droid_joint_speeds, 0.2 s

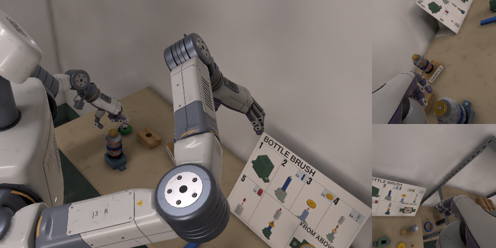R joints 111 11 -81 96 -106 97 -97, 518 60 1411, 0 0 -100, 100 0 0, 96, tips 15 -12 123, 21 106 124, 4 106 125, -13 107 122, -28 104 102. L joints -51 33 47 101 81 -52 -47, 230 574 978, 0 0 -100, -100 9 0, 38, tips 15 -10 114, 15 -83 116, 6 -43 74, -10 -41 65, -22 -40 58. Torso joints 923. Base. Camera 299 -742 2116, 11 75 -65, 99 -12 3

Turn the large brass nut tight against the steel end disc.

[-0.01, -0.03, -0.02, -0.05, -0.01, -0.02, -0.02, 0.00, 0.000, 0.000, 0.000, 0.000, 0.000, 0.000, 0.000, 0.000, 0.000, 0.000, 0.000, 0.000, 0.000, 0.000, 0.000, 0.47, -0.83, 0.45, 0.95, -1.79, -0.58, 2.17, 0.59, 0.005, 0.003, -0.001, 0.000, 0.000, 0.000, 0.000, 0.000, 0.000, 0.000, 0.005, 0.004, 0.005, 0.002, 0.008, 0.002, 0.000, 0.000, 0.00]
